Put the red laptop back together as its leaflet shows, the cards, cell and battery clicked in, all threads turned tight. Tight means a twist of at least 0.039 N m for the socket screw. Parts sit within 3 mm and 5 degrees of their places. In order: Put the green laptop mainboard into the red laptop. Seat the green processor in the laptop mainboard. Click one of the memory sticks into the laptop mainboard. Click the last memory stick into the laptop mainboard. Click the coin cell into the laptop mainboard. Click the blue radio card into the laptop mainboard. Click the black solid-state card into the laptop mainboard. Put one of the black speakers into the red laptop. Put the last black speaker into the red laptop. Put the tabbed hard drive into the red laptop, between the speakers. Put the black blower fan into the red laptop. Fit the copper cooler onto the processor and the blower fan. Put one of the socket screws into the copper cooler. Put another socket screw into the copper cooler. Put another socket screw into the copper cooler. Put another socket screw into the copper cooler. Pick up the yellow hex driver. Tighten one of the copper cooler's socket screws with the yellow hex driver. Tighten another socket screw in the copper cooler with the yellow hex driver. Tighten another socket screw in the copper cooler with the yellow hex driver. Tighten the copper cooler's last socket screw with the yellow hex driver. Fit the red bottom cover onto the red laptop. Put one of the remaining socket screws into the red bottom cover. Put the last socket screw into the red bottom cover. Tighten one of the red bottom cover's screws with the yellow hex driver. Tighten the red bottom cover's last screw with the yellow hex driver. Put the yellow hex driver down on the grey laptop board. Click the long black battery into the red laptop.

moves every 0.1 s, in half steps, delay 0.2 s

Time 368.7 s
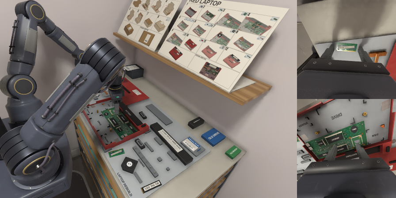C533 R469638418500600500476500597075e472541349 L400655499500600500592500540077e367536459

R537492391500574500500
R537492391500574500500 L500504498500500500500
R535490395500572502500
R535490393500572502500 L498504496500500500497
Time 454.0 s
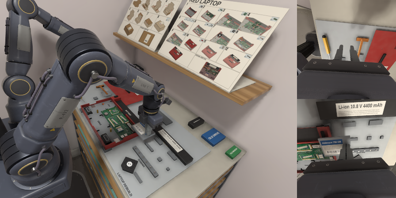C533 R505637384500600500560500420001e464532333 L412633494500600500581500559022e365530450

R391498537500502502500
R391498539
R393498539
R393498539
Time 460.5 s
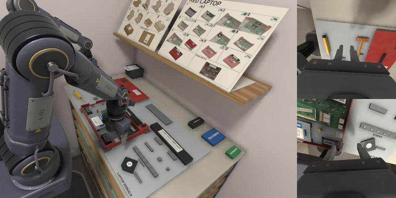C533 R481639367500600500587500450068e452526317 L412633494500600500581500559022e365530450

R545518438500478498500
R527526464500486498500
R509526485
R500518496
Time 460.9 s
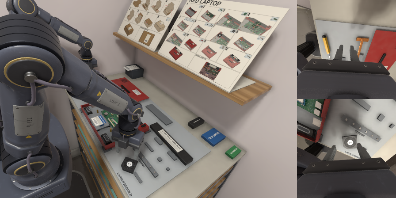C533 R492642353500600501594500466068e454528314 L412633494500600500581500559022e365530450

hold
hold
hold
hold
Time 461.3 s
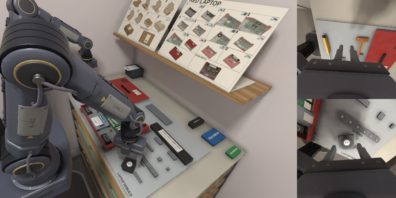C533 R493645352500600500595500467068e455528315 L412633494500600500581500559022e365530450

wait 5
R500512500
R500524500498500502500
R498530500
R498528500
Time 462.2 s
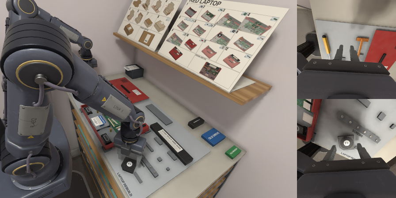C533 R493648352500600500595500467068e458529316 L412633494500600500581500559022e365530450

R498526498
R500520500
R500512500
hold
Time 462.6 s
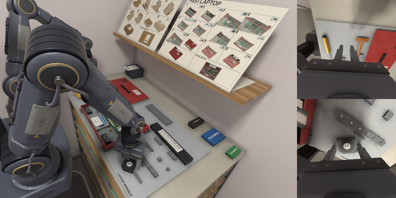C533 R493653352499600500595501467068e462531319 L412633494500600500581500559022e365530450

R498498498
R498498498500500500494
hold
hold
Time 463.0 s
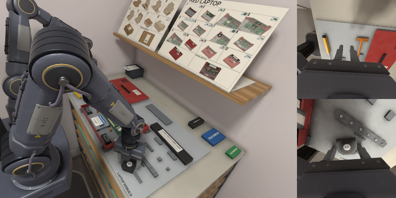C533 R493654352499600500595500467068e462531319 L412633494500600500581500559022e365530450

hold
R500498498500500498494
hold
R498498500500500500494
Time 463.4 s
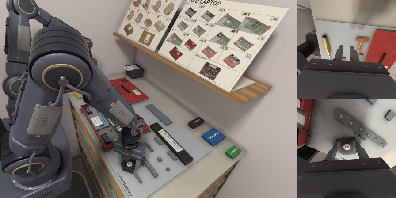C533 R493654352500600499595500467058e462531320 L412633494500600500581500559022e365530450

R498500500
R498500500500500500494
hold
R500500498
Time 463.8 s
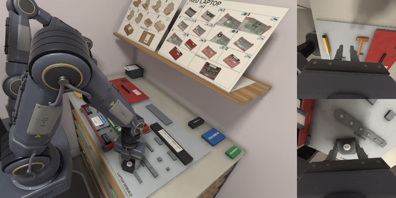C533 R493654352500600499595500467057e462531320 L412633494500600500581500559022e365530450

hold
hold
R500476498
R498448500
R493426511
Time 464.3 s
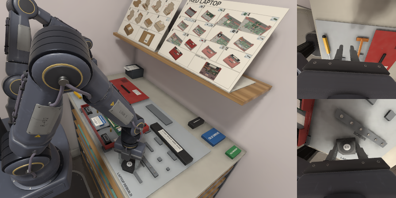C533 R493653352499600499595500467057e461530319 L412633494500600500581500559022e365530450

R488422525502504500500
R477448556500510500500
R465476585500516500500
R458496602500518500500
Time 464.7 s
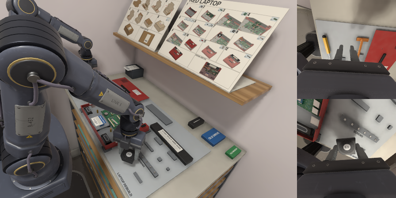C533 R490638358500600500593500464057e452527315 L412633494500600500581500559022e365530450

R455498608502520500500
R455500606502520500500
R455500608502520502500
R457500606502520502500
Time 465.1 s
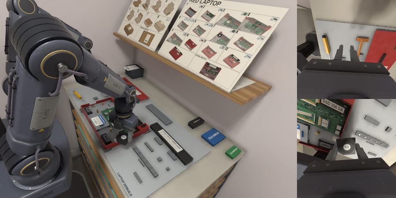C533 R481638380500600499588499452057e457528327 L412633494500600500581500559022e365530450

R457498606502520500500
R455498608500520500500
R457498606500520500500
R457500608502520500500
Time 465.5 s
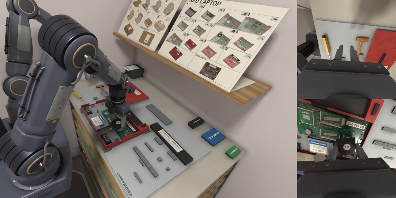C533 R472638402500600499580500440057e458530343 L412633494500600500581500559022e365530450

R457500606502520500500
R457498604502520500500
R457498604502520500500
R457498604502520500500
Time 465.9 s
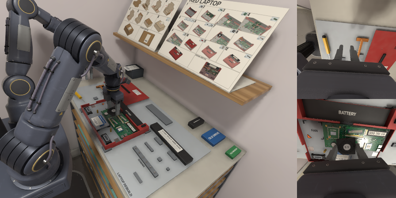C533 R463638425500600499570500429057e455535361 L412633494500600500581500559022e365530450

R460504600502518500500
R467522581502516500500
R478542554502510500500
R488546529502506500500
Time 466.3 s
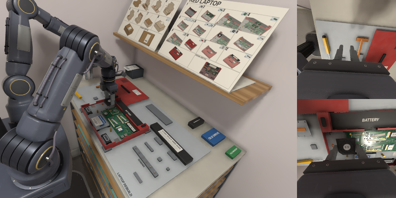C533 R455640445500600500560500420057e450542377 L412633494500600500581500559022e365530450

R497536508
R500518498
hold
hold
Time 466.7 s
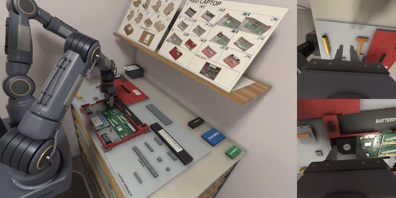C533 R453648449500600500558500418057e449547383 L412633494500600500581500559022e365530449

hold
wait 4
R498498496501500514500
R496496496502500524500
R498500496504500520500
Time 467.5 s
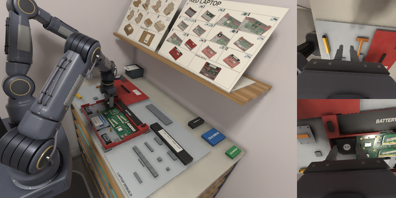C533 R453648449497600500558502418057e451547382 L412633494500600500581500559022e365530450

R498506498
R498506496
R501502494498500498500
R504500496494500495500
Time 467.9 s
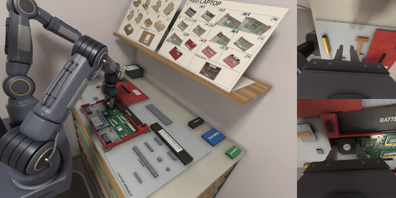C533 R453649449488599502557508419057e455549381 L412633494500600500581500559022e365530450

R502500498491500493500e491512517
R502502500491500493500
hold
R502502500501500494500
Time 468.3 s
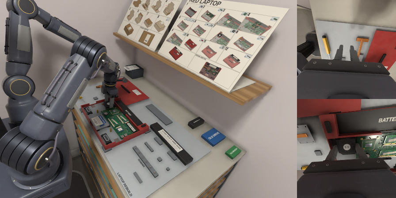C533 R453649449492600496558501418057e453550383 L412633494500600500581500559022e365530449

R500502500505500492500
R500502498505500490500
R498502496505500492500
hold
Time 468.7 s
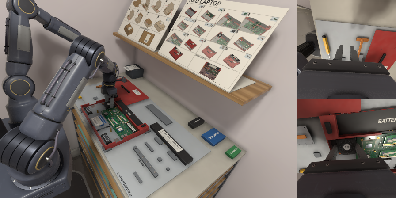C533 R453650449498600498558500418057e451549383 L412633494500600500581500559022e365530449

hold
R500500498
hold
R500500498500500498490
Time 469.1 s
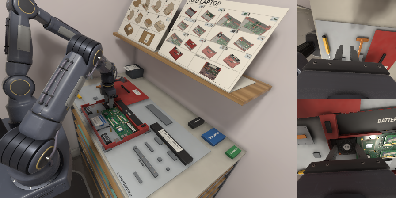C533 R453650449499600500558500418057e450549383 L412633494500600500581500559022e365530449

hold
R500498498500500500510
R500498498500500500507
hold
hold
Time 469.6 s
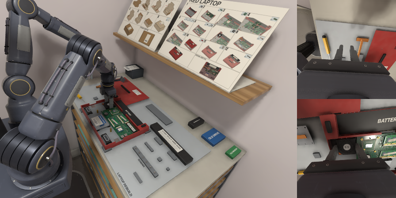C533 R453650449500600499558500418056e450549383 L412633494500600500581500559022e365530449

hold
hold
hold
hold
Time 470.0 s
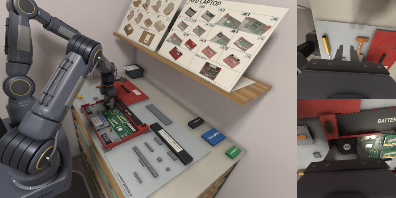C533 R453650449500600499558499418064e450549383 L412633494500600500581500559022e365530449

R500476496 L520504496
R501454494502500500460 L544510496
R512444477502500500460 L570516494
R526452454500500500460 L586520495e559526531
R542468428 L584526493
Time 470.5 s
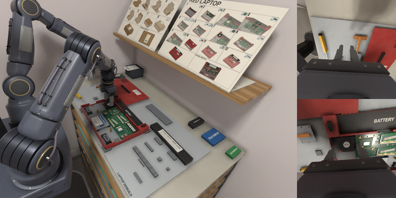C533 R454643447500600500558500418064e450545379 L420635494500600500581500559022e371532452

R551486411500500500460 L570530494
R554498403500500500473 L540528497
R556500403 L516526499
R556500403
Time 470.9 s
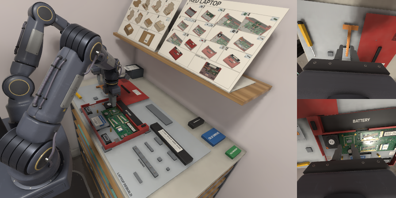C533 R464639431500600500558500418024e454537366 L435642493499600500581500559022e382537457

R556498403 L498504498
R556498403
R558498405
R556500405
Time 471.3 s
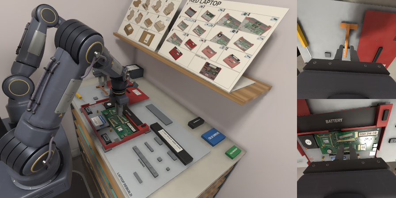C533 R476639411500600501558500418017e459533351 L435644494500600500581500559022e383538458

R554500403
R556500401
R556498405
R556498405
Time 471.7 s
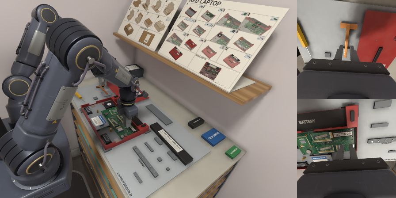C533 R488639391500600500558500418017e461530337 L435644494500600500581500559022e382538458

R556500403
R552500407
R551504411
R540524432
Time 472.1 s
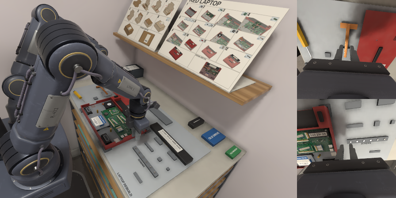C533 R500640372500600500558501418017e461530327 L435644494500600500581500559022e382538458

R526544456 L498500498
R512546477
R503534490
R500516498
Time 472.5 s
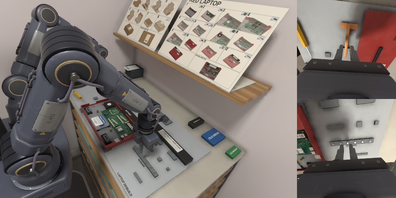C533 R507647361500600500558501418017e465532325 L435644493500600500581500559022e382538458

hold
R498500500
hold
hold
hold
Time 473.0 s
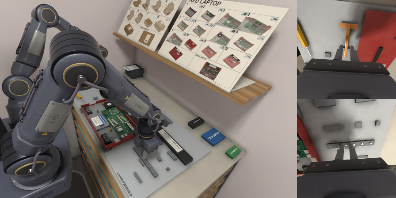C533 R507649361500600500558500418017e466533326 L435644493500600500581500559022e382538458

hold
R498498500 L498498500
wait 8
L500512498
L500524498
L498532500498502500500
L498528500
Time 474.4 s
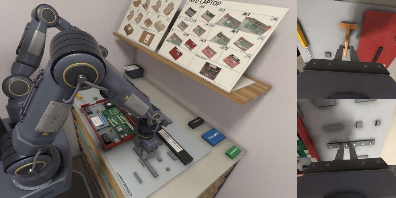C533 R507649361500600500558500418017e466533326 L435645493500600500581500559022e384539459

L498526500
L498518498
L498510498
hold
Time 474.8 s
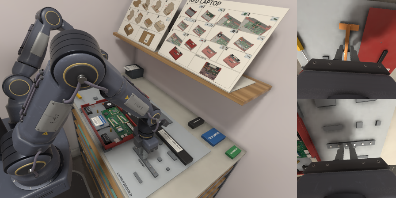C533 R507649361500600500558500418017e466533326 L435651494500600499581501558022e386542461

hold
L498498500502500500478
hold
L500498498
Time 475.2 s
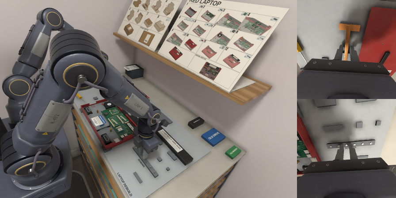C533 R507649361500600500558500418017e466533326 L435652494500600500581500558022e386542461

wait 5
L498500500
hold
hold
L498478498
L500452498
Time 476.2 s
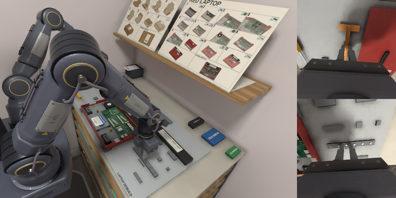C533 R507649361500600500558500418017e466533326 L435652494500600500581500558011e386542461

L503428492
L506422479
L518442450
L532472421
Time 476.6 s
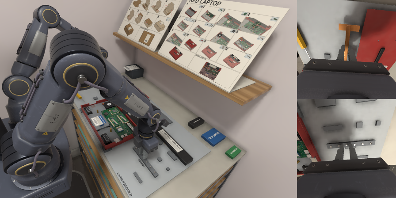C533 R507649361500600500558500418017e466533326 L435644493500600500581500558011e383538458

L540494406
L542498400
L540500398e520494478
L541500394
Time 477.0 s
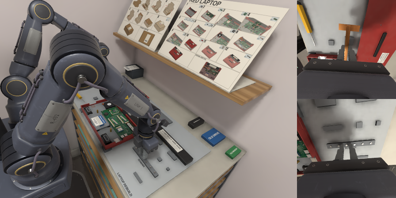C533 R507649361500600500558500418017e466533326 L442637477500600500581500558011e384533450

L541498396
L542500398
L533512417
L527526434
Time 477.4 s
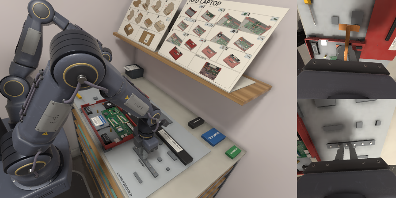C533 R507649361500600500558500418017e466533326 L451637456500600501581500558011e389532444

L513532465
L505528488
L498516498
hold
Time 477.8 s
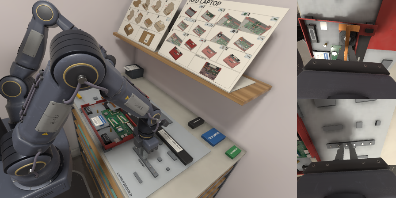C533 R507649361500600500558500418017e466533326 L456642444499600500581500558011e396534442

L498500500
hold
hold
hold
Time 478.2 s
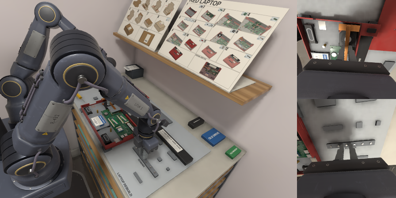C533 R507649361500600500558500418017e466533326 L456644444500600500581500558011e397534442

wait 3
L496500500
L496504500
L496510500
L496514500
L496512500
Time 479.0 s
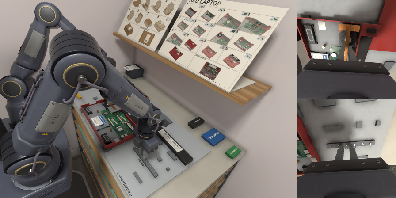C533 R507649361500600500558500418017e466533326 L456644444500600500581500558011e397534442

L496508502
L498506502
L498506500
L498506498
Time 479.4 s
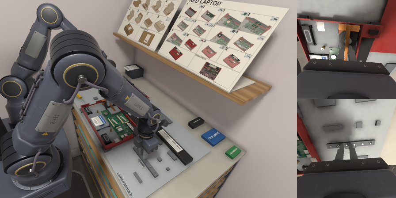C533 R507649361500600500558500418017e466533326 L456647445500600500581500558011e398535442

L498506498
L498504500
hold
hold
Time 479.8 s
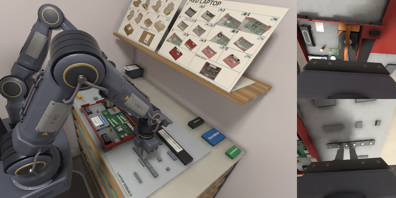C533 R507649361500600500558500418017e466533326 L456649445500600500581500558011e399536442

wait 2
L498498500500498498510
L498498500500498498507
L498498498500500500500
hold
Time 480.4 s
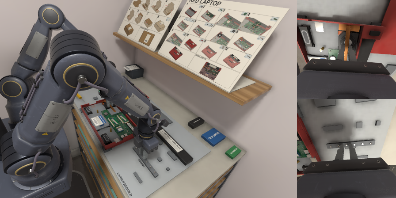C533 R507649361500600500558500418017e466533326 L456649445501600500581500559011e399536442

hold
hold
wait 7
R498506500 L498478500
R498514500 L494458502500500500511
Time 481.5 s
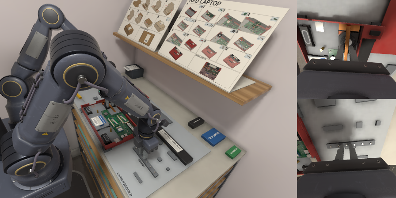C533 R507649361500600500558500418017e466533326 L456649445500600500581500558018e399536442

R496516498500498500500 L473450510500498500500
R498512498 L448460522500496500500
R498506500 L423474535500494500500
R498500500500500498483 L409490540500494500500
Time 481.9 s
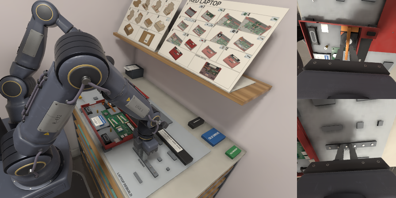C533 R507652361500600500559500419017e468534327 L451640447500600500580500559018e390531442

R498498500 L403498542500494500500
R498498500500500500500 L401500542500492500500
L401500542500492500500
L401500542500492502500
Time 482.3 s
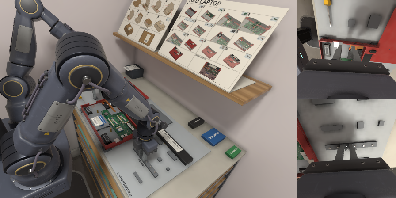C533 R507652361500600500559500419017e468534327 L432639455501600500578499563029e375528442

L403500542500492502500
L403500542500492500500
L417510535500494500500
L436524525
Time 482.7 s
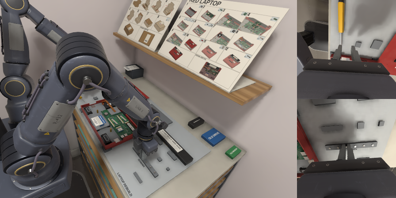C533 R507652361500600500559500419005e468534327 L412639464501600500574500567029e360526440

L465530515500498502500
L486526505
L496516500
hold
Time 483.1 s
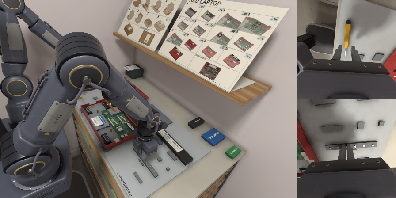C533 R507652361500600500559500419005e468534327 L403645468500600500573500569029e359526441

hold
hold
R498478498
R496456502
R489442517
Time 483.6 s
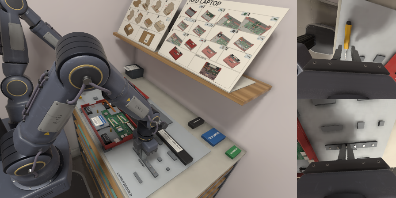C533 R507652361500600500559500419005e467534327 L403645468500600500572500569029e360526442

R479444536
R467464563
R459486582
R452498594
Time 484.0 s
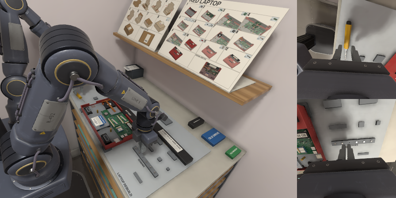C533 R504641367500600500559500419005e462530326 L403645468500600500572500569029e360526442

R450500597
R450500593
R448500597
R450498595
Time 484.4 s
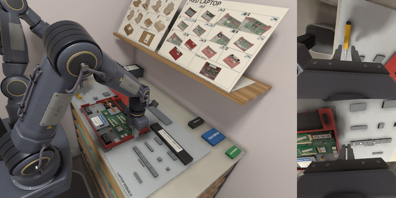C533 R494641386500600500558500419005e462531337 L403645468500600500572500569029e360526442

R452498592
R452498592
R448500597
R450500595e493522565
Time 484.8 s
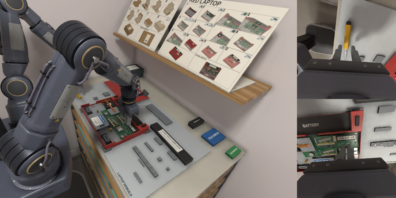C533 R484641406500600500558500419005e461534351 L403645468500600500572500569029e360526442

R452498594
R450498595
R451500590
R457508582
